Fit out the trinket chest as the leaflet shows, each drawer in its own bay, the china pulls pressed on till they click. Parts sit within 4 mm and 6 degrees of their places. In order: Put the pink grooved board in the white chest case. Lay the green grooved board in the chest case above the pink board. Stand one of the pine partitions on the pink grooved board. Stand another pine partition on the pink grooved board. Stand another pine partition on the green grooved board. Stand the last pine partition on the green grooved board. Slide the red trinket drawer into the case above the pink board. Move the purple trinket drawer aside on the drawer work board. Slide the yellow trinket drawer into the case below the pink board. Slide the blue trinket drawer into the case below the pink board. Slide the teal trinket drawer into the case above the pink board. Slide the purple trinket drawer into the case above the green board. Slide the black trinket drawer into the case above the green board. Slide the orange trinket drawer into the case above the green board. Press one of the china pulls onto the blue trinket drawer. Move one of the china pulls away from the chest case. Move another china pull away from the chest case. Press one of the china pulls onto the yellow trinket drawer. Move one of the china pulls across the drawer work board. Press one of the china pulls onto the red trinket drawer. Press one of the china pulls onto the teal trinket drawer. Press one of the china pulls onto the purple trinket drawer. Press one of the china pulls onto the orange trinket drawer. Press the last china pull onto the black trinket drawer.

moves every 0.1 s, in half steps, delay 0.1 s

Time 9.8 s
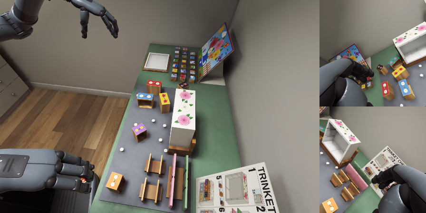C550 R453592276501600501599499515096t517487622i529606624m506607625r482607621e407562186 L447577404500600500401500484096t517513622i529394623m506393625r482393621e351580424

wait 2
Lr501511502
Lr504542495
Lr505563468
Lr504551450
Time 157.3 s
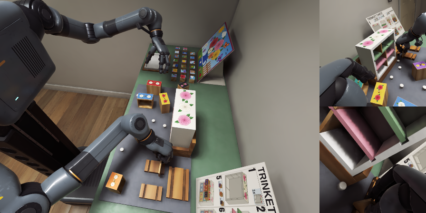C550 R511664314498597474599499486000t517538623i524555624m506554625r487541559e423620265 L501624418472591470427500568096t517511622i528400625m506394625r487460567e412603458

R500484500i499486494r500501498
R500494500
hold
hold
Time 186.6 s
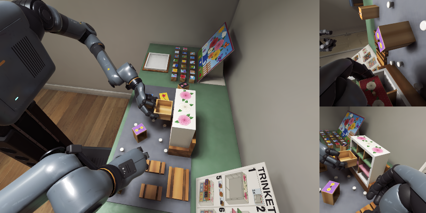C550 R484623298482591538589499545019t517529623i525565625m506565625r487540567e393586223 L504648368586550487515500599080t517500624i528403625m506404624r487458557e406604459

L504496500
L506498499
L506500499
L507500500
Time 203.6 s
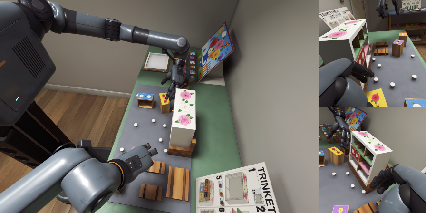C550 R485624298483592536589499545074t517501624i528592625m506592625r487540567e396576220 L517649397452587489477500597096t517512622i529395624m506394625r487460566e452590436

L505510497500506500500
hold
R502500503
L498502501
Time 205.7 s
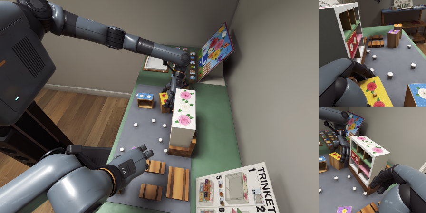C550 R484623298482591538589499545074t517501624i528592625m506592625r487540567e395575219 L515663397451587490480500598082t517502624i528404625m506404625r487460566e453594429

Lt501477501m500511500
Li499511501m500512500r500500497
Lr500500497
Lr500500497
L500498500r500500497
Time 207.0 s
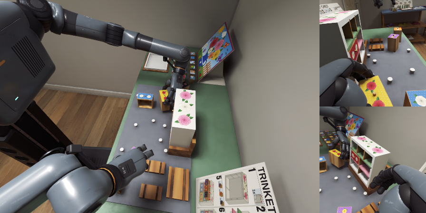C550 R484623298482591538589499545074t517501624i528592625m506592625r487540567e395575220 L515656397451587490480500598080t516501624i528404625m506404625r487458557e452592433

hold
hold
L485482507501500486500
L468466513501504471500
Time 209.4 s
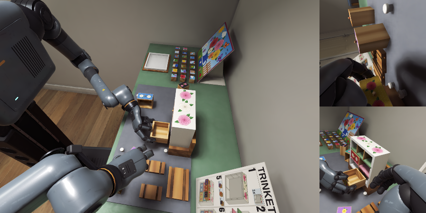C550 R484623298482591538589499545074t517501624i528592625m506592625r487540567e395575220 L501661345586550487514501599080t516501624i528404625m506404625r487458557e399626434

hold
hold
L503500501502502499500
L504500500
L506500499
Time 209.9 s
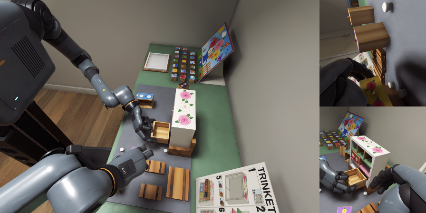C550 R484623298482591538589499545074t517501624i528592625m506592625r487540567e395575220 L501661345586549487515500599080t516501624i528404625m506404625r487458557e401626434

L506500499
L507500500
L507500500
L509500499
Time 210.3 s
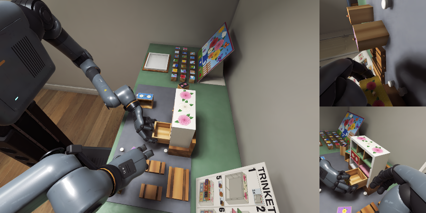C550 R484623298482591538589499545074t517501624i528592625m506592625r487540567e395575220 L502661345586550487515500599080t516501624i528404625m506404625r487458557e402626434

L509500499
L506500499
hold
hold
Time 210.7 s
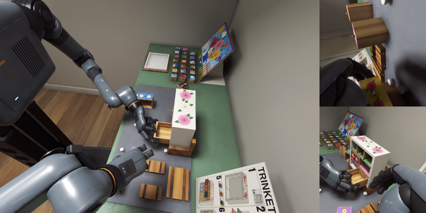C550 R484623298482591538589499545074t517501624i528592625m506592625r487540567e395575220 L504661345586549487515500599080t516501624i528404625m506404625r487458557e403626434

hold
L512498500
L524498497499502498500
L533500496
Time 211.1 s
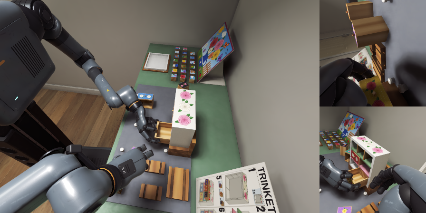C550 R484623298482591538589499545074t517501624i528592625m506592625r487540567e395575220 L507661344586549486515500599080t516501624i528404625m506404625r487458557e406625434

L537502496
L535500495
L526498496
L512498497
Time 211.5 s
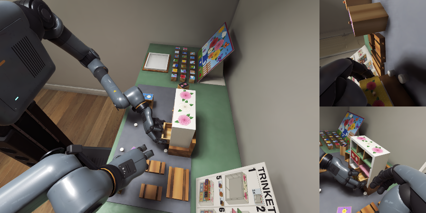C550 R484623298482591538589499545074t517501624i528592625m506592625r487540567e395575220 L514661343586549486516500599080t516501624i528404625m506404625r487458557e413624433

hold
hold
Lt502484501i499508501m500509500r500499500
Lt501495500i500503500m500503500
Lt500501500i500499500m500499500r500501500
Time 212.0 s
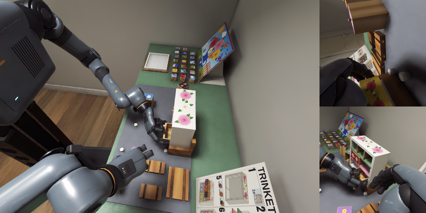C550 R484623298482591538589499545074t517501624i528592625m506592625r487540567e395575220 L514661343586549486516500599082t517502624i528404625m506404625r486457557e413624432

Lt499501500i500499500r500501500
Lt499501500i500498500m500498500
Lt500501500i500498500m500498500
Lt500505500i500495500m500494500r500500502
Lt500507499i501495500m500493500r500501505
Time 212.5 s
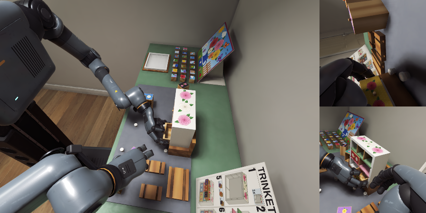C550 R484623298482591538589499545074t517501624i528592625m506592625r487540567e395575220 L514661343586549486516500599089t516505623i529399625m506400625r487458557e413624432

Li500496499r500501505
Lr500501506
Lt501501500r500501505
Lr500500504
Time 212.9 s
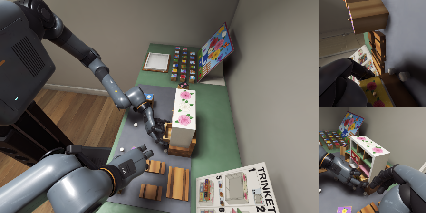C550 R484623298482591538589499545074t517501624i528592625m506592625r487540567e395575220 L514661343586549486516500599096t516511622i529398625m506395625r487460564e413624432

hold
hold
L498500501
L486500504501500502500
L475500509
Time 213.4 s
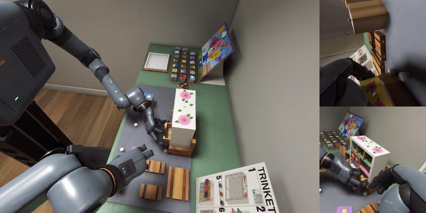C550 R484623298482591538589499545074t517501624i528592625m506592625r487540567e395575220 L513661343586549486516500599096t517511623i529399625m506395625r487460566e413624433

L468500520502500508500
L471498532502500515500
L485498540502500522500
L502498541502500522500e529462543
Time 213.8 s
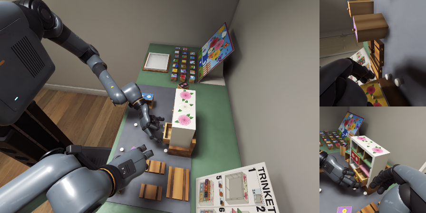C550 R484623298482591538589499545074t517501624i528592625m506592625r487540567e395575220 L507661350581558487515500599096t517511623i529399625m506395625r487460566e412619441

L517498532503500520500
L528500518501500513500
L535500507501500506500
L537500499
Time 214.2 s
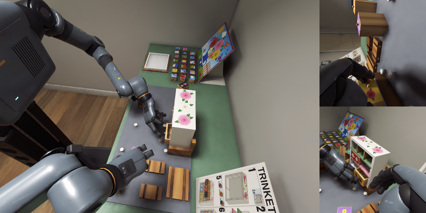C550 R484623298482591538589499545074t517501624i528592625m506592625r487540567e395575220 L513661355574566488515500599096t517511623i529399625m506395625r487460566e420613445

L532498494
L523498495
L511500498
Lm500499500
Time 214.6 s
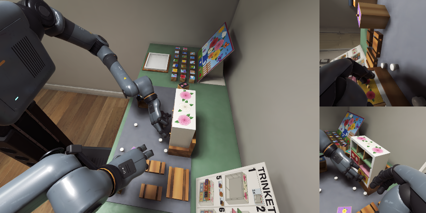C550 R484623298482591538589499545074t517501624i528592625m506592625r487540567e395575219 L517661354574566488516500599096t517511623i529399625m506395624r487460566e424612443

L503500501
L500500500
L498500501
hold
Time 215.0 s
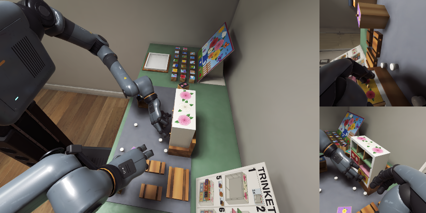C550 R484623298482591538589499545074t517501624i528592625m506592625r487540567e395575219 L517661354574566488516500599096t517511623i529399625m506394624r487460566e424612444

hold
L500500500
R501502502t500497500i500503500m500503500 L498498501
R502518508500510504500t500492500i501508500m500509500 L487492506499498503500
R505536516502520511500t500488499i501511499m500513500 L475482513497496507500
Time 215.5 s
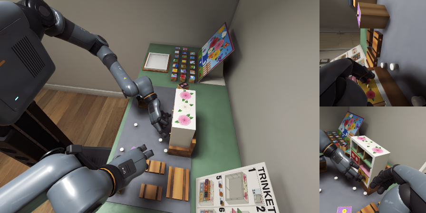C550 R484623298482591538590499544078t517499624i528594625m506594625r487540567e395576220 L516661354574566488515500599096t517511623i529399625m506394624r487460566e423612444

R509556530504526514500 L472460527494492513500
R511570545504530514500i500504499 L476436541492486521500
R512578565502530515500i500502500 L481418554491480531500
R513580579499530514500 L489408566488474538500e494448548
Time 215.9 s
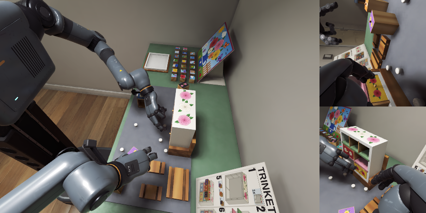C550 R487636306481587545596508525096t517489622i529604624m506605625r487540567e400591225 L510651361566574491507507600096t517511623i529399625m506394624r487460566e419606453

R510574592498526513500 L492408575484472543500e494440548
R506564602497522511500 L493416580483470545500
R503552608497518507500 L492424582484470547500
R501542612497516502500 L490432583484468550500
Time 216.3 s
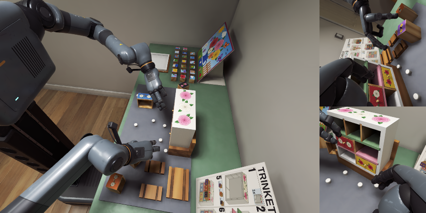C550 R489652326480586547598518508096t517489622i529605624m506605625r487540567e408611242 L508632377541591493481516597096t517511623i529399625m506394624r487460566e417592463

R499530616497514499500 L490444583484468550500
R499520616498512497500 L491458585483468548500
R496510620497510495500 L491470585483468548500
R495502618498508492500 L493482584483470548500
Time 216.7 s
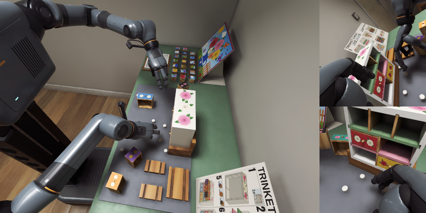C550 R489658352485587547598518497096t517489622i529605624m506605625r487540567e414623262 L504621396508599487453515587096t517511623i529399625m506394624r487460566e414582468

R494492619500508488500e523520591 L492496582484470547500
R493482617501508486500e522512590 L492508578485472544500
R491474611502506485500e531500577 L493518565487476536500
R490472605504506483500e539490567 L494522551491482527500
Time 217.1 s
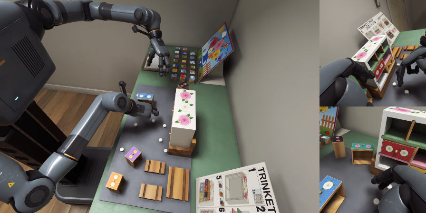C550 R488656378496588547599509492096t517489622i529605624m506605625r487540567e420626282 L502621413479594473432505573096t517511623i529399625m506394624r487460566e411579470

R494474586505504485500e529490558 L496514528496490517500
R496476566504504488500e513496551
R498486534
R498494508501500497500
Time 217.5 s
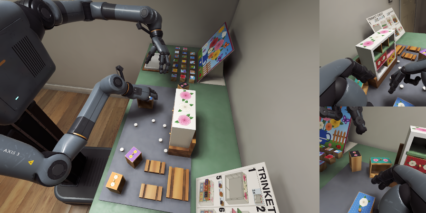C550 R487650396506587549599500488096t517489622i529605624m506605625r487540567e424625292 L501624418472591469427500568096t517511623i529399625m506394624r487460566e411579470

hold
hold
hold
hold
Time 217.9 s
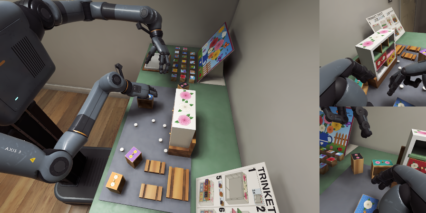C550 R487650396507587549599499489096t517489622i529605624m506605625r487540567e424625292 L501623417472591469427500568096t517511623i529399625m506394624r487460566e411579470

R500500500
hold
hold
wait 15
R499516503
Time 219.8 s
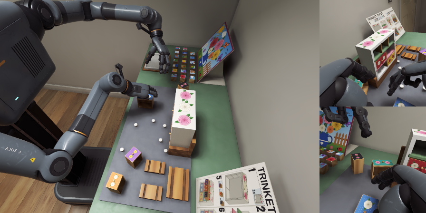C550 R487650396507587549599499489096t517489622i529605624m506605625r487540567e424625292 L501624418472591469427500568096t517511623i529399625m506394624r487460566e411579470

R501534506
R502544508
R501544509
R500536507
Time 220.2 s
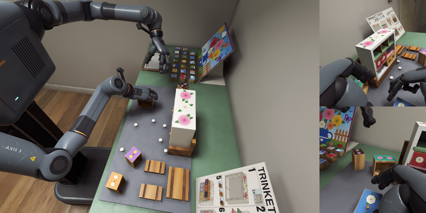C550 R488659398506587549599499489096t517489622i529605624m506605625r487540567e423625294 L501624418472591469427500568096t517511623i529399625m506394624r487460566e411579470

R500524504
R499512503
hold
hold
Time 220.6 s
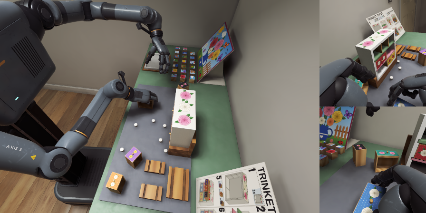C550 R488662398507587549599499489096t517489622i529605624m506605625r487540567e422626295 L501623418472591469427500568096t517511623i529399625m506394624r487460566e411579470

hold
Rt500508501i499494501m500496500
Rt500509501i499488501m500490500
Rt500508501i499488500m500488500
Rt500505500i500496500m500495500
Rt500501500i500503500m500495500
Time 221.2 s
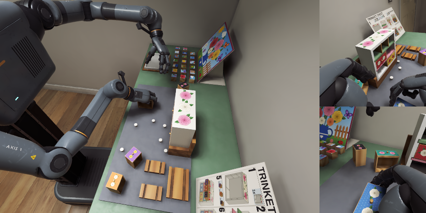C550 R488662398507587549599499489083t517495623i528595624m506596625r487540567e422626295 L501624418472591469427500568096t517511623i529399625m506394624r487460566e411579470

Rt500508501i500496501m500498500
Rt500515502i499490501m500493500r500500497
Rt501524502i499487501m500489500
Rr500500497
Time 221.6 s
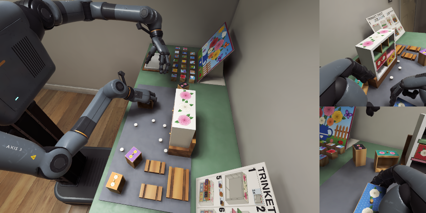C550 R488662398507587549599499489081t516498623i528595625m506595625r487540565e422626295 L501624418472591469427500568096t517511623i529399625m506394624r487460566e411579470

Rt502523501m500489500r500500497
Rr500500497
Rr500500497
R499498498
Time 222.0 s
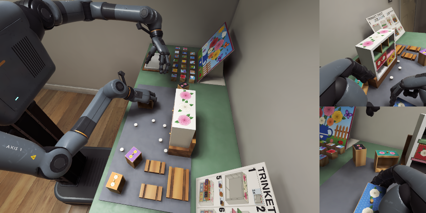C550 R488662398507587549599499489080t516498624i528595625m506595625r487540561e422626295 L501624418472591469427500568096t517511623i529399625m506394624r487460566e411579470

R499492498r500501497
R500486500
R500478500e510494496
R500474500r500501498
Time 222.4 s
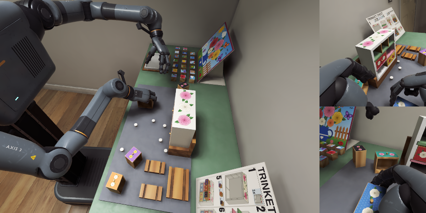C550 R488659398507587549599499489080t516498624i528595625m506595625r487541558e423625294 L501623418472591469427500568096t517511623i529399625m506394624r487460566e411579470

R500476500
R500480500
hold
R500496500
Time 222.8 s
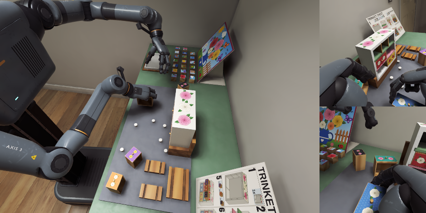C550 R488655398507587549599499489080t516498624i528595625m506595625r487542556e424625294 L501624418472591469427500568096t517511623i529399625m506394624r487460566e411579470

hold
hold
R503482493491492494500
R506466487482482485500
R507456481473476479500
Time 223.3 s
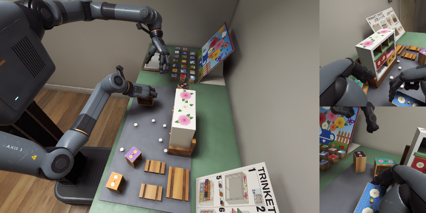C550 R489650396509590542600491498080t516498624i528595625m506595625r487542556e426623293 L501624418472591469427500568096t517511623i529399625m506394624r487460566e411579470

R509454476467470473500
R508460474463466471500e549466470
R508468474461466470500e549462470
R509476473461466470500
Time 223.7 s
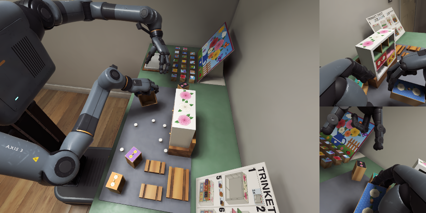C550 R491643391520596521594475523080t516498624i528595625m506595625r487542556e436616287 L501624417472591469427500568096t517511623i529399625m506394624r487460566e411579470

R508484474462466469500
R508492474462466469500
R508498474462466469500
R508506471461466470500
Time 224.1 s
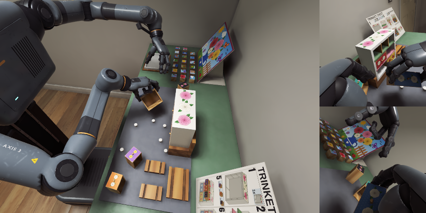C550 R493641384540592501576466555080t516498624i528595625m506595625r487542556e443609280 L501624418472591469427500568096t517511623i529399625m506394624r487460566e411579470

R508512471461466470500e529460470
R508520471461466470500e524460471
R508528471463466471500e518466472
R507536470463466471500
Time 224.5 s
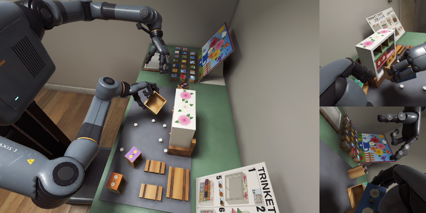C550 R496644378561578488551472581080t516498624i528595625m506595625r487542556e448601274 L501623418472591469427500568096t517511623i529399625m506394624r487460566e411579470

R507542470461466470500
R510550470463468471500
R512556469464468473500
R516552473470474478500e507486496
